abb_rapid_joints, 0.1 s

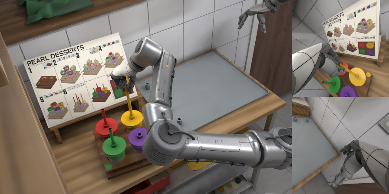R joints 74 68 -41 86 -97 80 -167, 674 -272 247, 0 0 -100, 94 34 0, 104, tips 9 -10 133, 25 112 135, 6 113 135, -11 113 131. L joints 98 89 -80 109 75 -89 80, 633 471 292, 1 0 -100, -76 -65 -1, 1, tips 16 -38 134, 17 -61 136, 7 -49 68, -11 -46 61. Torso joints 577. Base. Camera -228 864 1112, 64 -36 -68, -55 -83 -8
T_ROB_R: MoveAbsJ [73.7,68.2,-40.9,85.9,-96.9,79.9,-167.0], vmax, fine, tool0;
T_ROB_R: g_MoveTo 103.7;
T_ROB_R: Set_thumb [8.8,-10.0,133.1];
T_ROB_R: Set_index [24.9,112.2,134.9];
T_ROB_R: Set_middle [6.5,112.7,135.3];
T_ROB_R: Set_ring [-11.3,113.1,131.3];
T_ROB_L: MoveAbsJ [98.4,89.3,-80.2,109.3,74.9,-88.6,80.4], vmax, fine, tool0;
T_ROB_L: g_MoveTo 0.9;
T_ROB_L: Set_thumb [16.4,-37.5,134.2];
T_ROB_L: Set_index [17.2,-60.6,136.0];
T_ROB_L: Set_middle [7.1,-48.7,67.8];
T_ROB_L: Set_ring [-10.7,-46.4,60.6];
Set_torso [576.6];
Set_base [0.0,0.0,0.0];

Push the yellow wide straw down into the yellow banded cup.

T_ROB_R: Set_ring [-11.4,113.0,131.4];
T_ROB_L: MoveAbsJ [96.3,88.8,-81.1,111.2,72.4,-88.1,82.4], vmax, fine, tool0;
T_ROB_L: g_MoveTo 0.0;
T_ROB_L: Set_thumb [15.4,-46.6,131.4];
T_ROB_L: Set_index [18.4,-51.6,133.0];
T_ROB_L: Set_middle [7.1,-48.7,67.6];
T_ROB_L: Set_ring [-10.7,-46.5,60.6];
Set_base [0.0,0.1,0.0];
